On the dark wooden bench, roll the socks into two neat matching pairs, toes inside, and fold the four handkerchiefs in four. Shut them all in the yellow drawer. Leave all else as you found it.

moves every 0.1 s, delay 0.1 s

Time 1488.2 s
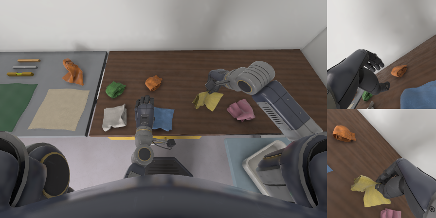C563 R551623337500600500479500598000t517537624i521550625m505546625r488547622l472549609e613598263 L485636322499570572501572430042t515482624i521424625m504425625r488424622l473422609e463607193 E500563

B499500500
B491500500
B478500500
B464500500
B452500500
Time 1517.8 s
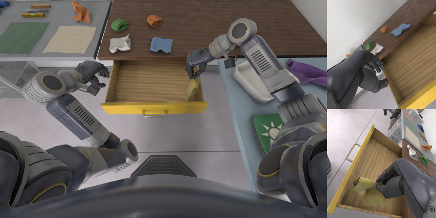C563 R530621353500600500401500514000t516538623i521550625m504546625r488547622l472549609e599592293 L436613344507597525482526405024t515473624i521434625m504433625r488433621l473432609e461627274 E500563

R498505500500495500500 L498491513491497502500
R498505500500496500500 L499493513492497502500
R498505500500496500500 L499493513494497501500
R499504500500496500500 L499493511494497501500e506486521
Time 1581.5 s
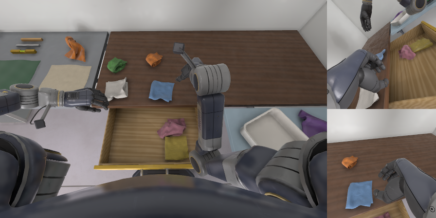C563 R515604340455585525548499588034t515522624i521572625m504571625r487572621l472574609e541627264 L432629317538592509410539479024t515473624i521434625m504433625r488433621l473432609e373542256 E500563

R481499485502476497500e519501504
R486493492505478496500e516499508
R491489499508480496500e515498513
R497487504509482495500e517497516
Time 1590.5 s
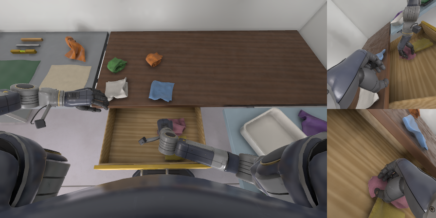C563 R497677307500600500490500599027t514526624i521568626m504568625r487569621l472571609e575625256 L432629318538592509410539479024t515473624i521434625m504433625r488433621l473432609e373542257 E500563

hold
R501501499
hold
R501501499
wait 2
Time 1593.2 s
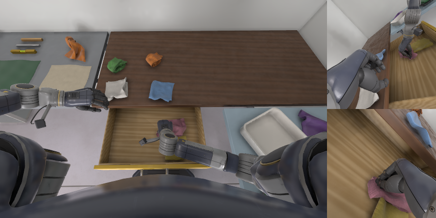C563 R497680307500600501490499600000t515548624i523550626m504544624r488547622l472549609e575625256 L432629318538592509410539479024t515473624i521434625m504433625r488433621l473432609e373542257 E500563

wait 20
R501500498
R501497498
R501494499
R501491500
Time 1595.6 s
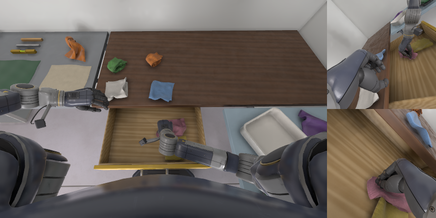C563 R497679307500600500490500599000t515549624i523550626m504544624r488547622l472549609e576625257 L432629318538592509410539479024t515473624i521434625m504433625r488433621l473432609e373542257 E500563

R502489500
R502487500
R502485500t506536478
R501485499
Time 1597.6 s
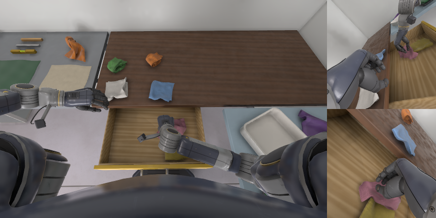C563 R498666307500600500490500599020t515529624i522564626m502564626r488563622l472565610e576625257 L432629318538592509410539479024t515473624i521434625m504433625r488433621l473432609e373542257 E500563

R499506497r500506500
R499507497
R499507496i500500499r500503500l500501500
R499507496t500501500m501500500
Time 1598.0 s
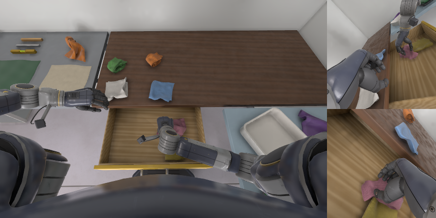C563 R497669306500600500490500599032t515523624i521570626m503570626r488570622l472571609e576625257 L432629318538592509410539479024t515473624i521434625m504433625r488433621l473432609e373542257 E500563

R499506497i500499500
R499505497499500500500e498500503
R499504497e499500505
R500504498
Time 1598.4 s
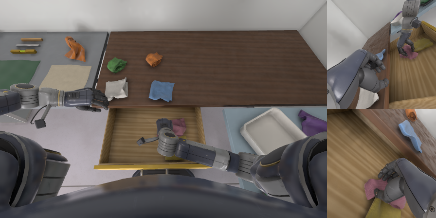C563 R496672305500600499490501599030t515524624i521569626m504570626r488570622l472572609e575625258 L432629318538592509410539479024t515473624i521434625m504433625r488433621l473432609e373542257 E500563

R500503499
hold
hold
hold
R500501499
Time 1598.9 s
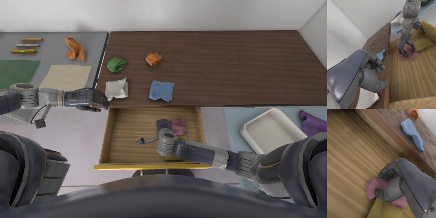C563 R496673305500600499490501599030t515524624i521569626m504570626r488570622l472572609e575625258 L432629318538592509410539479024t515473624i521434625m504433625r488433621l473432609e373542257 E500563

R500503499
R501505499501500500500
R501506499
R501507499
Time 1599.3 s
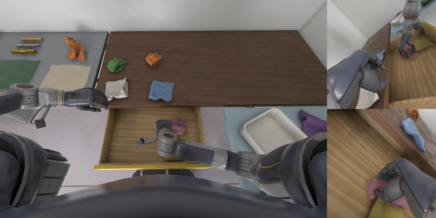C563 R496675305500600500490500599030t515524624i521569626m504570626r488570622l472572609e575625259 L432629318538592509410539479024t515473624i521434625m504433625r488433621l473432609e373542257 E500563

R501507499
R501507499
R501507499
R500505499
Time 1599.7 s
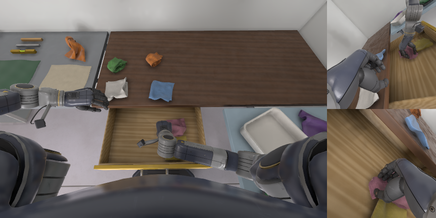C563 R496678305500600500490500599030t515524624i521569626m504570626r488570622l472572609e576625259 L432629318538592509410539479024t515473624i521434625m504433625r488433621l473432609e373542257 E500563

R500503500
R501502500
hold
hold
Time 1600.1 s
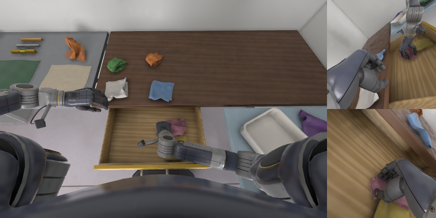C563 R496679305500600500490500599030t515524624i521569626m504570626r488570622l472572609e575625259 L432629318538592509410539479024t515473624i521434625m504433625r488433621l473432609e373542257 E500563

hold
R501500499
R501501499
R501502499
R500503499
hold
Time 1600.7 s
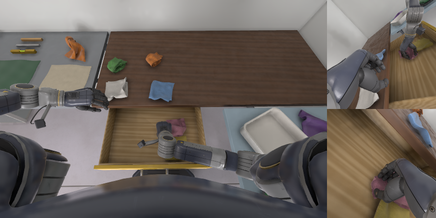C563 R496680305500600500490500599030t515524624i521569626m504569625r488570622l472572609e575625259 L432629318538592509410539479024t515473624i521434625m504433625r488433621l473432609e373542257 E500563

R501503499i500501500
Rt500500501i500501499
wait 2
Rt500505500i500497500m500495500r500495500l500495500
Rt500506500
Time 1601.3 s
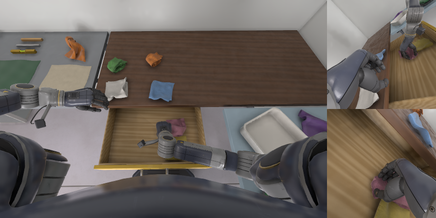C563 R495680305500600500490500599030t515525625i521569625m504569625r488570622l472571609e575625259 L432629318538592509410539479024t515473624i521434625m504433625r488433621l473432609e373542257 E500563

Ri500497501m500495500r500495500l500495500
Rt501506500i500496501m500495500r500495500l500495500
R501502500t501506500i500495500m500495500r500495500l500495500
Rt501507500i500493500m500495500r500495500l500495500
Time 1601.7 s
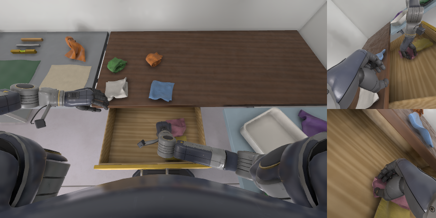C563 R495680305500600500490500599019t514529625i521565626m504562625r488563622l472564609e575625259 L432629318538592509410539479024t515473624i521434625m504433625r488433621l473432609e373542257 E500563

R501503500t500507500i500493500m500495500r500495500l500495500
Rt500507499i500494500m500495500r500495500l501495500
Rt501508499i500493499m500495500r500494500l501495500
R502503500t501507499i500493499m500494499r500494500l500495500
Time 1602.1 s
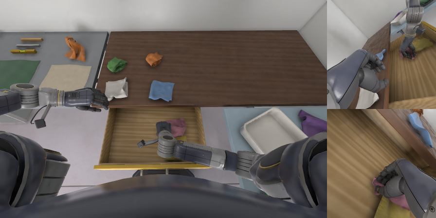C563 R495680305500600500490500599006t514535625i521557626m504556626r488556622l472558609e575625259 L432629318538592509410539479024t515473624i521434625m504433625r488433621l473432609e373542257 E500563

Rt501506500i500494500m500494500r500494500l500495500
Rt500506500i500495500m500495500r500494500l500495500
Rt500501500i500495499m500494500l500495500
Rt502517493i499491496m501495497r500497499
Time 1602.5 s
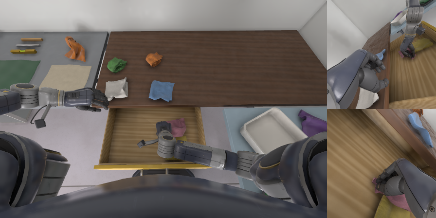C563 R495680305500600500490500599000t515539626i521550626m504551626r487549622l472551609e575625259 L432629318538592509410539479024t515473624i521434625m504433625r488433621l473432609e373542257 E500563

Rt504533485i498484493m501491495
Rt506543476i497479489m501488493
hold
hold
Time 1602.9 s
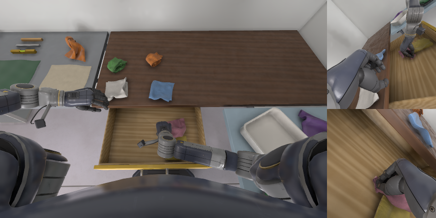C563 R496680305500600500490500599000t516542625i521549625m506551626r487547621l472549609e575625259 L432629318538592509410539479024t515473624i521434625m504433625r488433621l473432609e373542257 E500563

hold
hold
hold
hold
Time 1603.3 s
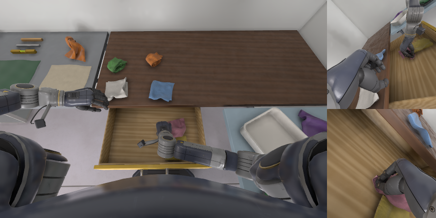C563 R495680305500600500490500599000t517542625i522549625m508552626r487547621l472549609e575625259 L432629318538592509410539479024t515473624i521434625m504433625r488433621l473432609e373542257 E500563

hold
hold
R501503499
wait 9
R501500499
R501498500
R502495500
R503492500
R503489500
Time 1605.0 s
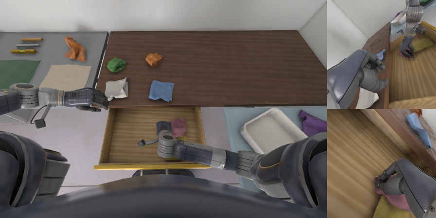C563 R496678305500600500490500599000t517542625i522549625m508552627r487547621l472549609e576624259 L432629318538592509410539479024t515473624i521434625m504433625r488433621l473432609e373542257 E500563

R502487501
R503486501
R503485501
R503486501
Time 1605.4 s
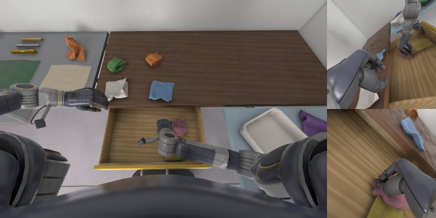C563 R497672305500600500490500599000t517542625i522549625m508552627r487547621l472549609e577624260 L432629318538592509410539479024t515473624i521434625m504433625r488433621l473432609e373542257 E500563

R502487501
R502489501
R502491500
R502492500
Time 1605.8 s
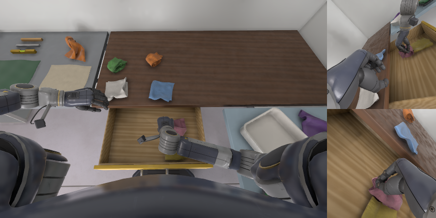C563 R498667306500600500490500599000t517542625i522549625m508552627r487547621l472549609e577624260 L432629318538592509410539479024t515473624i521434625m504433625r488433621l473432609e373542257 E500563

R502494500
hold
R501498499
hold
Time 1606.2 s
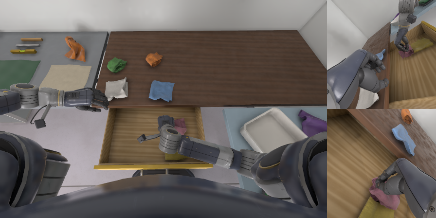C563 R498665306500600500490500599000t517542625i522549625m508552627r487547621l472549609e577624260 L432629318538592509410539479024t515473624i521434625m504433625r488433621l473432609e373542257 E500563

hold
R502496501500499500500
R503491502500498500500
R504489502500498500500
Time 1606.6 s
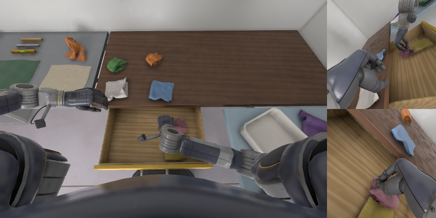C563 R498664307500600500489500599000t517542625i522549625m508552627r487547621l472549609e577624260 L432629318538592509410539479024t515473624i521434625m504433625r488433621l473432609e373542257 E500563

R504489501500498500500 L500499499
R505489502500497500500 L500498498500501501500
R505489503
R504488502500498500500e502499498
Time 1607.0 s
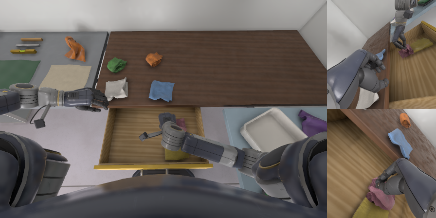C563 R500659308500600500485500599000t517542625i522549625m508552627r487547621l472549609e579623261 L432629318538592509410539480024t515473624i521434625m504433625r488433621l473432609e373541257 E500563

R504487502500497500500e502499498 L501499499
R505487503500497500500e503499499
R505486503500497500500e503500500 L501498499
R506484503500497500500e502500501
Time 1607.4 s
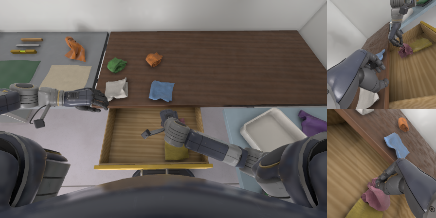C563 R502654310500600500481500598000t517542625i522549625m508552627r487547621l472549609e580623260 L432629317538592509410539480024t515473624i521434625m504433625r488433621l473432609e373541257 E500563

R506484502500497500500e502500501 L501498499
R506483502501497500500e502499501 L500497499
R506482503501496500500e501499501
R507481503500496500500e500500501 L501498499
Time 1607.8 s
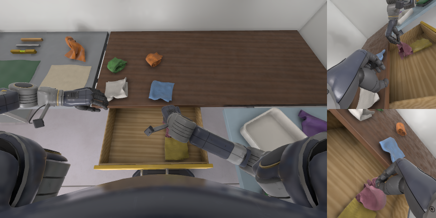C563 R504646311500600500476500597000t517542625i522549625m508552627r487547621l472549609e580622261 L432628317538592509410539480024t515473624i521434625m504433625r488433621l473432609e373540256 E500563

R508480503500496500500e499501501 L501497499
R508479503500496501500
R509478503501495501500 L501497499
R509476503502495501500 L501496499500500499500
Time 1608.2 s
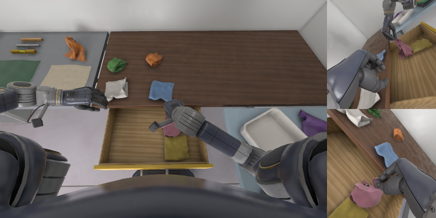C563 R507637313499600500470500595000t517542625i522549625m508552627r487547621l472549609e580622262 L432627317538592509410539480024t515473624i521434625m504433625r488433621l473432609e373540256 E500563

R509475502502495501500 L502496500500499498500
R509474502502495501500 L502496500500499498500
R510473502503495501500 L502496500501499498500
R511472501503494501500 L503495500501499498500
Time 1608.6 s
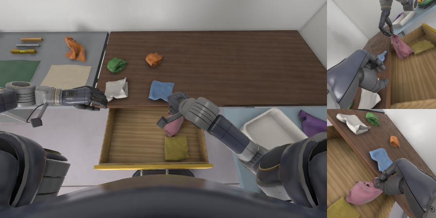C563 R511626314498600503463496593000t517542625i522549625m508552627r487547621l472549609e581621265 L432625318540591509411541479024t515473624i521434625m504433625r488433621l473432609e373540255 E500563

R511471501502494501500 L504494500
R511471501502494502500 L504494501500499499500
R512471502503494502500 L505494501501499498500
R513471502503494501500 L506493501501499497500
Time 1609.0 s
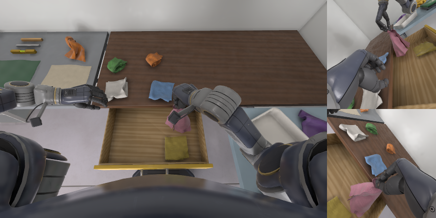C563 R515613315495600507454492589000t517542625i522549625m508552627r487547621l472549609e584618271 L434623319542590510413543478024t515473624i521434625m504433625r488433621l473432609e373540254 E500563

R513471502503494501500e514483520 L506493501501499498500
R513471503503493502500 L506493502501499498500
R513472504503494502500 L506493502500499498500
R514473505503495502500 L507493503500498498500
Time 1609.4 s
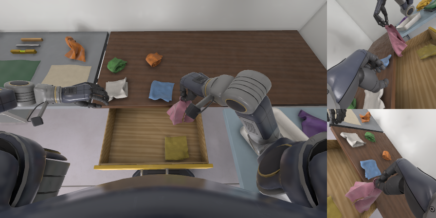C563 R520601317492599511446486583000t517542625i522549625m508552627r487547621l472549609e589611279 L436620320545588512415547477024t515473624i521434625m504433625r488433621l473432609e373540254 E500563

R515473507503496502500 L509492505501498498500
R515471510503497502500 L511492508501499497500
R515471513503497503500 L514491511501499497500
R516472515504497503500 L516491514501498497500
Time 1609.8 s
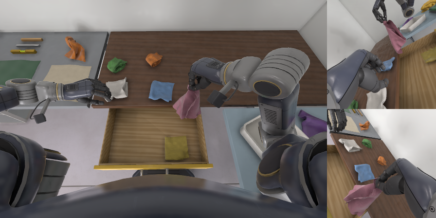C563 R526588321489598515442481579000t517542625i522549625m508552627r487547621l472549609e594604284 L440617323548587514417550476024t515473624i521434625m504433625r488433621l473432609e373541255 E500563

R517474517504497503500 L517491515501499497500
R516478518503497502500 L517492516501499497500
R515482518503498502500 L516493516501498498500
R514487518503498503500e506496497 L515494515501498498500
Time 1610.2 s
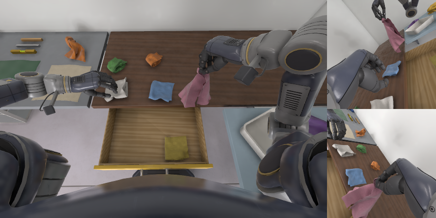C563 R533577329484597520439475575000t517542625i522549625m508552627r487547621l472549609e598599286 L447614330552584515420554475024t515473624i521434625m504433625r488433621l473432609e373543261 E500563

R514492518503498503500 L514495514501499498500
R513497518 L512496513502499498500
R512499518 L511497512502499498500
R511499518501500500500 L510497512501499498500
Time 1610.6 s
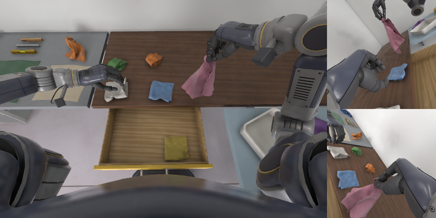C563 R539575338481596522438471573000t517542625i522549625m508552627r487547621l472549609e599599285 L453612337554582518422557474024t515473624i521434625m504433625r488433621l473432609e374546266 E500563

R510500517 L510497511500499498500
R509500517 L510497510501499498500
R509500517 L509498510501499498500
R508500517 L508498509501499499500
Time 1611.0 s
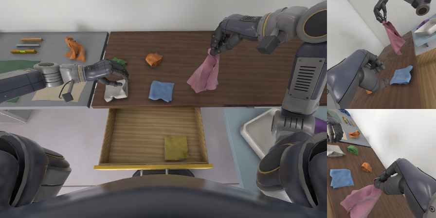C563 R543575346480595522438470573000t517542625i522549625m508552627r487547621l472549609e599598286 L458611342556581519424559474024t515473624i521434625m504433625r488433621l473432609e375549270 E500563

R508500517 L508498509501499499500
R507500516 L507498509501499499500
R507501515 L506498508500499499500
R507501514 L506498507500499498500
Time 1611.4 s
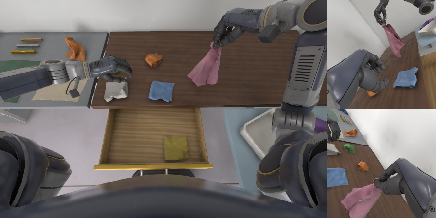C563 R546575354480595522438470573000t517542625i522549625m508552627r487547621l472549609e598596288 L461610346557580521425561473024t515473624i521434625m504433625r488433621l473432609e376551274 E500563

R506501514 L506499507
R505501514 L506499507501499499500
R505501513 L506499506
R505501512 L505499506501500499500
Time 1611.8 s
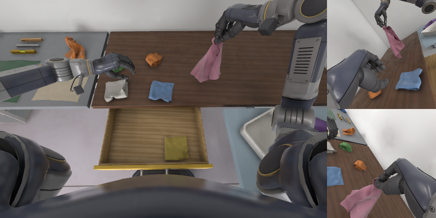C563 R549576361480595522438470573000t517542625i522549625m508552627r487547621l472549609e598595290 L463610350558578522427562473024t515473624i521434625m504433625r488433621l473432609e377553277 E500563

R505501512 L504499506
R505501512 L504499505501499499500
R504501511 L504499505
R504501510e502495503 L504499505
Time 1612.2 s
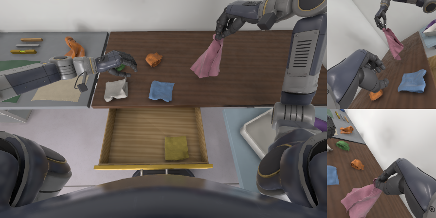C563 R551577366480595522438470573000t517542625i522549625m508552627r487547621l472549609e597594291 L465610353559577523428563473024t515473624i521434625m504433625r488433621l473432609e378554279 E500563

R504501510 L504499504500500499500
R503500506 L503499502
hold
hold
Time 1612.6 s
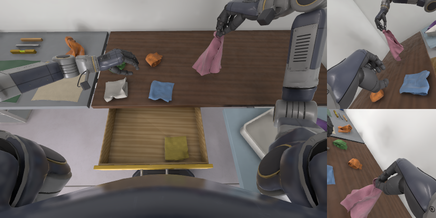C563 R552577370481595522438470573000t517542625i522549625m508552627r487547621l472549609e598592292 L467609355560577523428564473024t515473624i521434625m504433625r488433621l473432609e379555280 E500563

hold
hold
L500500499
L499500499
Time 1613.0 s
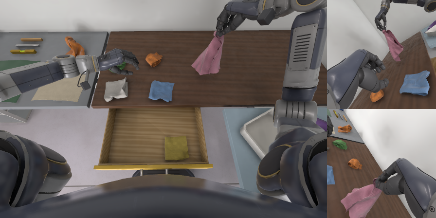C563 R552577370481595523438470573000t517542625i522549625m508552627r487547621l472549609e598592292 L467609355560577523428564473024t515473624i521434625m504433625r488433621l473432609e379555280 E500563

hold
R499499498
hold
hold
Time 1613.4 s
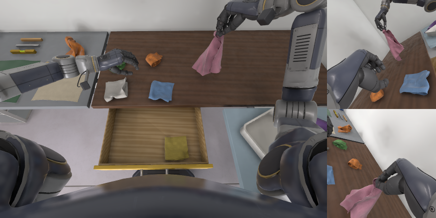C563 R552577370481595523438470573000t517542625i522549625m508552627r487547621l472549609e598592292 L466609355560577523428564473024t515473624i521434625m504433625r488433621l473432609e379555280 E500563

hold
hold
hold
hold
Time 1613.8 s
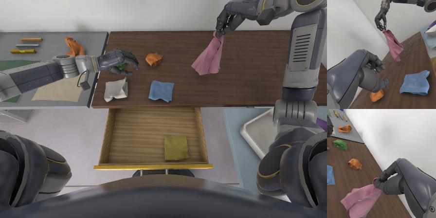C563 R552577370481595523438470573000t517542625i522549625m508552627r487547621l472549609e598592292 L466609355560577523428564473024t515473624i521434625m504433625r488433621l473432609e379555280 E500563

hold
hold
hold
hold
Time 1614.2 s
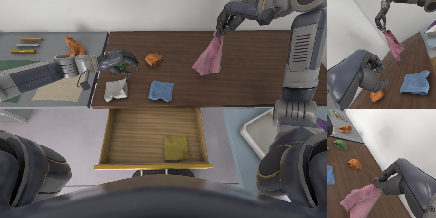C563 R552577370481595523438470573000t517542625i522549625m508552627r487547621l472549609e598592292 L466609355560577523428564473024t515473624i521434625m504433625r488433621l473432609e379555280 E500563

hold
hold
hold
hold
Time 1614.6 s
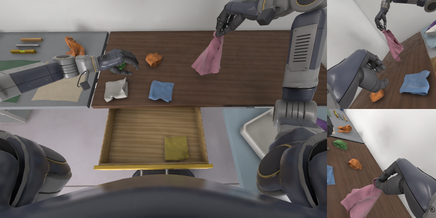C563 R552577370481595523438470573000t517542625i522549625m508552627r487547621l472549609e598592292 L466609355560577523428564473024t515473624i521434625m504433625r488433621l473432609e379555280 E500563

hold
hold
hold
hold
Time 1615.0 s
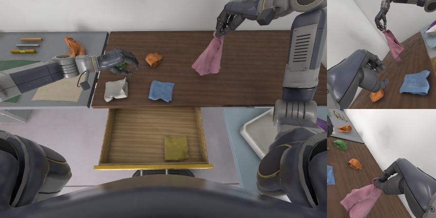C563 R552577370481595523438470573000t517542625i522549625m508552627r487547621l472549609e598592292 L466609355560577523428564473024t515473624i521434625m504433625r488433621l473432609e379555280 E500563

hold
hold
R495499500
R489499502
R487500502 L500500499
